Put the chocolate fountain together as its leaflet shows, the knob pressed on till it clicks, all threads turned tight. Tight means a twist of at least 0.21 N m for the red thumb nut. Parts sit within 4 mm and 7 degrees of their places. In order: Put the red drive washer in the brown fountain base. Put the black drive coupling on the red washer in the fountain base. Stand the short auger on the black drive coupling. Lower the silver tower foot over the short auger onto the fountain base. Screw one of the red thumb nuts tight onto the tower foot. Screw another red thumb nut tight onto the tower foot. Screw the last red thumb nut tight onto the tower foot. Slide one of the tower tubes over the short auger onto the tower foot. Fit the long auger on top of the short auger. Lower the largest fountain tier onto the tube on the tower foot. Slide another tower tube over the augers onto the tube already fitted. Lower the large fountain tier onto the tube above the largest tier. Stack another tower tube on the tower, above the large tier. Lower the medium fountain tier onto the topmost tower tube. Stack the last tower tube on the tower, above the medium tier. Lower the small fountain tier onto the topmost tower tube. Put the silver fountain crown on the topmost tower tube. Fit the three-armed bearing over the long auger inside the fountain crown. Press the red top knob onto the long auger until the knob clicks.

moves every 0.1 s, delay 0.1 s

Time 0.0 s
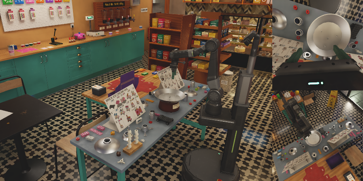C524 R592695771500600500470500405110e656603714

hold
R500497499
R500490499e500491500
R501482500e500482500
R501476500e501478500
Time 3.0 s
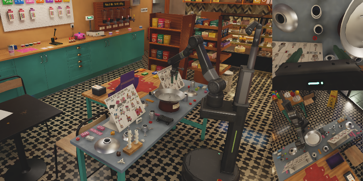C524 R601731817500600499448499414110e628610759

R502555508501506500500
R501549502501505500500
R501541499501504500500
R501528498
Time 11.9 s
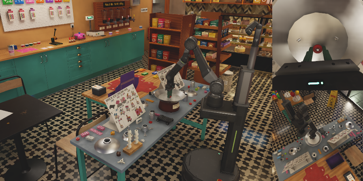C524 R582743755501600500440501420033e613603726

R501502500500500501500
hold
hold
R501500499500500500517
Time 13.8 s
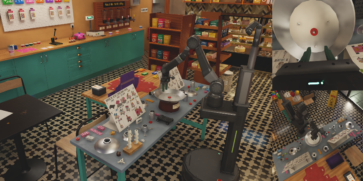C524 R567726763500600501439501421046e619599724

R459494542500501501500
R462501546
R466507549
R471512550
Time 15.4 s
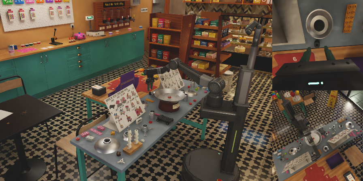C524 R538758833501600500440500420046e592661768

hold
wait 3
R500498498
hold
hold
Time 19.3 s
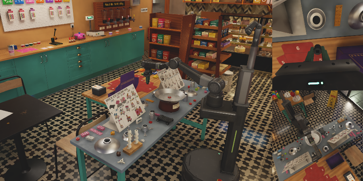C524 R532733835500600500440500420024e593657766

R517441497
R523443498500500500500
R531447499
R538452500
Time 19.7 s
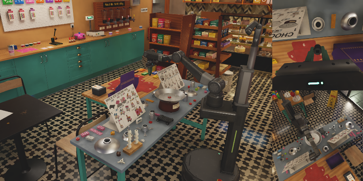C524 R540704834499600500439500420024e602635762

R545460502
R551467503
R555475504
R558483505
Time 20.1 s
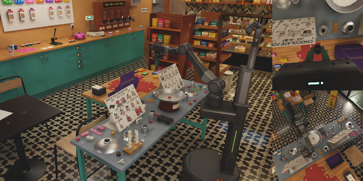C524 R561688835499600500439500420024e617617759

R560492506
R561498507
R560503507
R560507508
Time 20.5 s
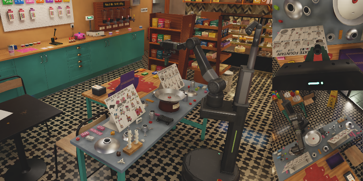C524 R587686838499600500439499420024e632607758

R559511508
R559514508
R558517508
R557519509
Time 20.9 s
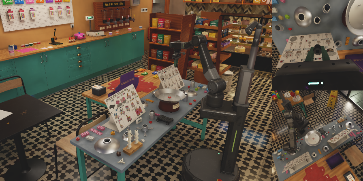C524 R610691841499600500440499420024e641603758

R556521510500499500500
R555523510
R554525510
R553527510
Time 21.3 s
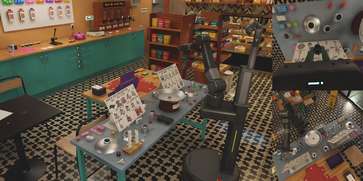C524 R635700846499600500440499420024e651603763

R552528511
R550529512
R543528511
R535525510500499499500
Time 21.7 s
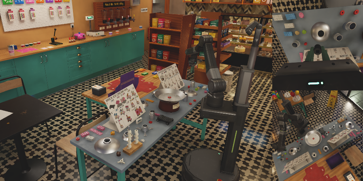C524 R658713851499600499440499420024e659607771

R524517507
R514510504
R507504501
hold
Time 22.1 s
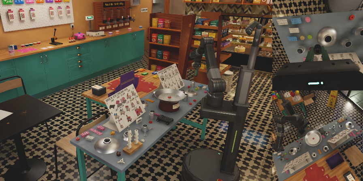C524 R669722854499600499441499419024e664612777

hold
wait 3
R499499499
hold
R499500498
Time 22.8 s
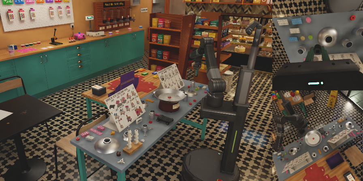C524 R670722855500600499441499419024e664612777

hold
R500499499
hold
B502504500
B504510500
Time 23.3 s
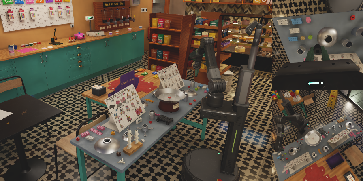C524 R670722855500600499441499419024e664612777

B508518500
B511525500
B514532501
B516538501
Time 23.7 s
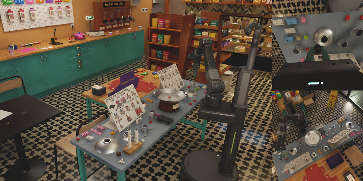C524 R663722847500600499441499419024e659612771

B519543500
B522548500
B524553501
B525557501
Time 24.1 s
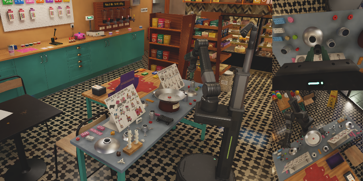C524 R646722828500600499441499419024e640612751

B526560501
B527562501
B528564501
B528564501
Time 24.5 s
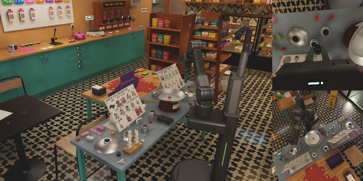C524 R629722809500600499441499419024e626612734

B528564501
B527563501
B526561501
B525558500
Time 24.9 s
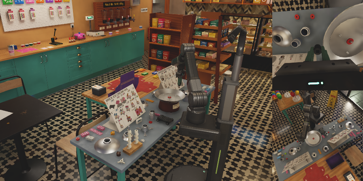C524 R608722785500600499442499419024e605612711

B524554500
B522550501
B520545501
B518539500
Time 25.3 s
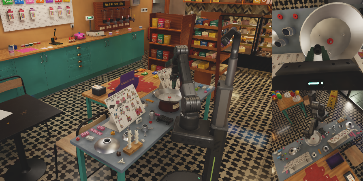C524 R589722764500600499442499419024e584612687

B515533500
B512527501
B508520501
B505513500
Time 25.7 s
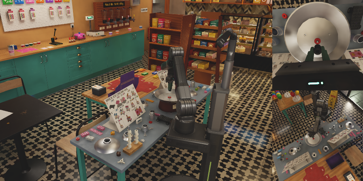C524 R580722754500600499442499419024e575612677

B503506500
hold
hold
hold
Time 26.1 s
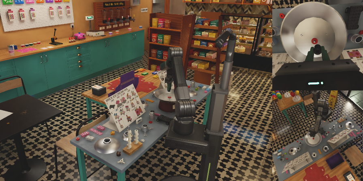C524 R579722753500600499442499419024e574612675

hold
hold
hold
R502503501
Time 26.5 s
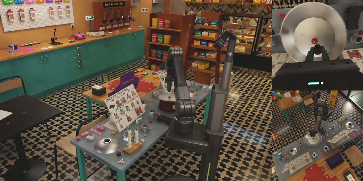C524 R579722752500600499442499419024e574612675

R505508504
R506516505501501500500
R506521505
R504518503
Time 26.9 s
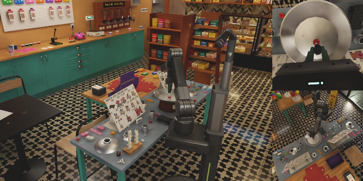C524 R581727754500600500441500419024e575615678

R501513500
hold
R500501498
hold
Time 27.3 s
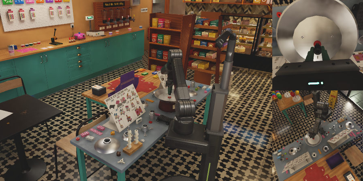C524 R582732755500600500441500419024e575618681

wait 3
R500504500500501500500
R500510500500501499500
R500512500
R500510499
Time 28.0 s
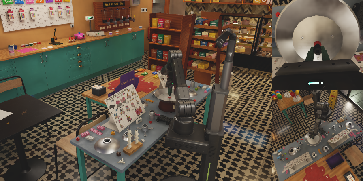C524 R582735755500600500441500420024e574620682

R500506499
R500503499
hold
hold
R500506499
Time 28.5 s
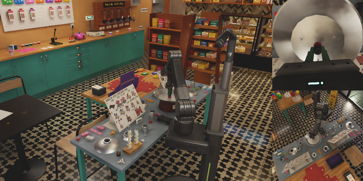C524 R582737755501600500441500420024e574620683

R500510499
R500513499
R500515499
R500515499
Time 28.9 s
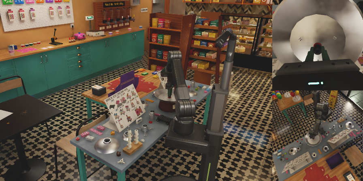C524 R582739755500600500441500420024e574622684

R500515499
R500511499
R500507499
R500502499
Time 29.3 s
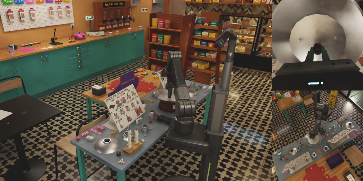C524 R582739755500600500441500420024e574622684

R500498499
R500497499
hold
hold
R500497499500500500517
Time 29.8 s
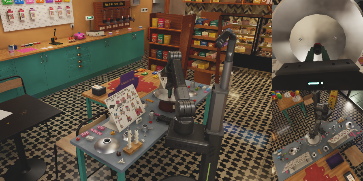C524 R582739755500600500441500420024e574621684

hold
hold
hold
hold
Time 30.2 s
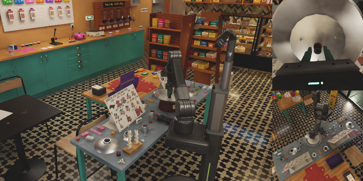C524 R582739755500600500441500420041e574621684

hold
R500500499
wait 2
R500493499
R500485498500500500504
R498474492500497500500
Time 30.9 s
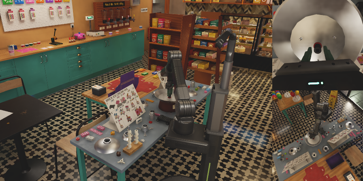C524 R582737755500600500441500420041e574621683

R495466484500493500500
R489467469501489500500
R482473455500486500500
R477480447500485500500
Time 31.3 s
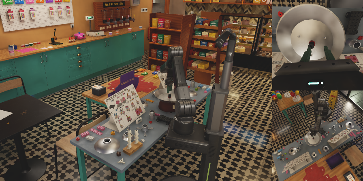C524 R578724745500600500451501413045e574611673

R475486446500486500500
R474490446500487500500
R474492445499488500500
R473494445499489500500
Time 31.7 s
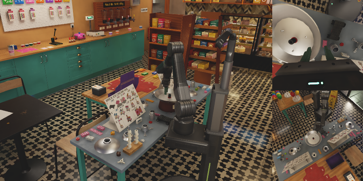C524 R565718719501600501473501404045e569595651

R473496445499490501500
R472497446500490501500
R472498446500490500500
R472500445499490500500
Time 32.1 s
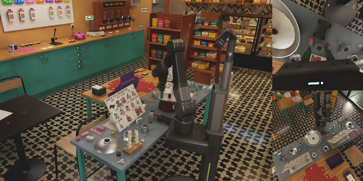C524 R554716698500600501486501401045e567590638

R472501446499491500500
R471502446500491501500
R471502446500491501500
R471503446499491500500
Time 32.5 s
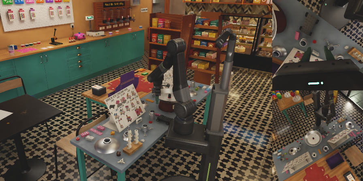C524 R541717675500600501501501400045e566586624

R471505446499492500500
R471506447499492501500
R471506447499492501500
R470507447499492500500
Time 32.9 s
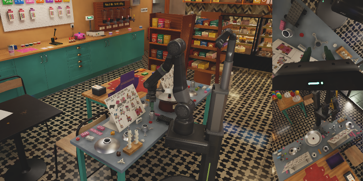C524 R527720648500600501515501401045e564585611

R469508447500492500500
R469509447499492501500
R470510447499492501500
R470512448499493501500
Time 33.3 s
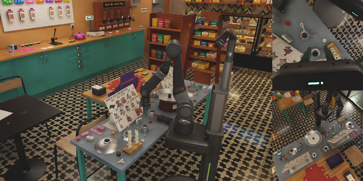C524 R514724625500600501528501404045e557586604

R470513449499493500500
R472513455499494500500
R477512462499495501500
R483509474499496501500
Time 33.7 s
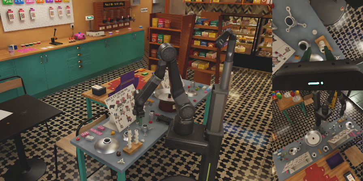C524 R503729608500600501536501407045e548589597

R490505484
R495502493499499500500
hold
hold
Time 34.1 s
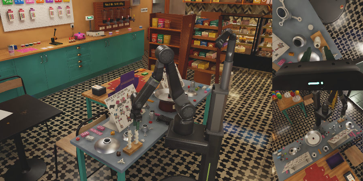C524 R500731601500600500539500408045e543591593

hold
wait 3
R501500502
hold
hold
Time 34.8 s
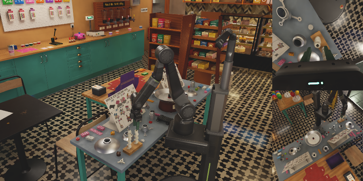C524 R500731602500600500539500408045e543591593

hold
R501505500
R501511500
R501517499
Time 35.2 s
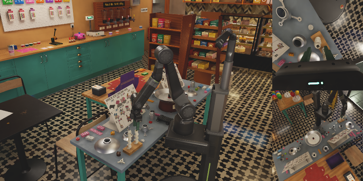C524 R500733602500600500539500408045e542591593

R501521499
R501519500
R501514501
R501507501
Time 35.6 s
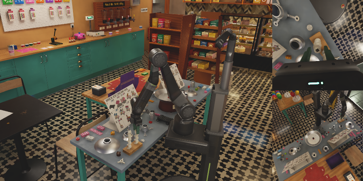C524 R500741602500600500539500408045e533596591

hold
hold
R501499500500500501471
hold
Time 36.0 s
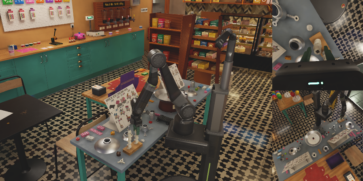C524 R500742602500600500539500408045e531597591

R501499500500500500500
hold
hold
hold
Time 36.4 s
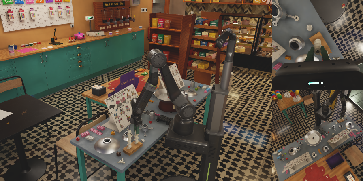C524 R500742602500600500539500408022e531597591

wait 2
R500494500500500500490
R500486501
R502477503
R503470508
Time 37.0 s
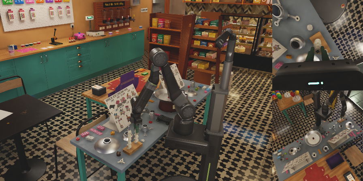C524 R500736602500600500539500408022e537593592

R507467520
R512466533
R518468543
R521470548501500499500
